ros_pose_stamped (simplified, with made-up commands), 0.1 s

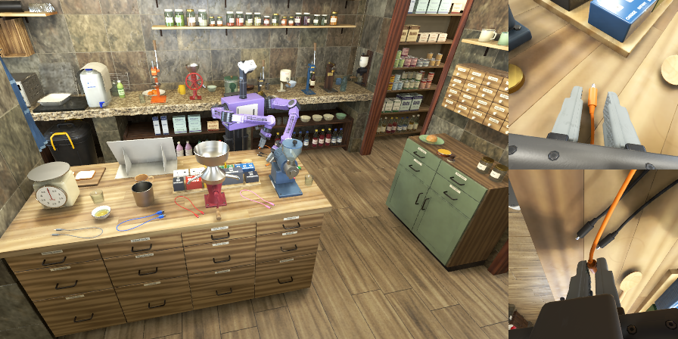R 428 -24 80, -2 -35 -94, 100 -3 0, 11. L 600 -45 35, 21 -80 -57, -97 -26 0, 28. Base. Camera 2202 -1029 1128, -75 40 -53, 46 89 1
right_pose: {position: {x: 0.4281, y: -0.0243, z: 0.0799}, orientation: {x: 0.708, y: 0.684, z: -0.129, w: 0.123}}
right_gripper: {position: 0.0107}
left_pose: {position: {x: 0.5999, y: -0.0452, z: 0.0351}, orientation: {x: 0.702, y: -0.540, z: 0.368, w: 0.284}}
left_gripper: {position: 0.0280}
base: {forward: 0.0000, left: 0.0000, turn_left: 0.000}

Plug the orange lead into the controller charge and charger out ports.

right_pose: {position: {x: 0.4277, y: -0.0247, z: 0.0801}, orientation: {x: 0.708, y: 0.684, z: -0.129, w: 0.123}}
right_gripper: {position: 0.0000}
left_pose: {position: {x: 0.6012, y: -0.0562, z: 0.0236}, orientation: {x: 0.708, y: -0.519, z: 0.386, w: 0.283}}
base: {forward: 0.0001, left: 0.0000, turn_left: 0.000}
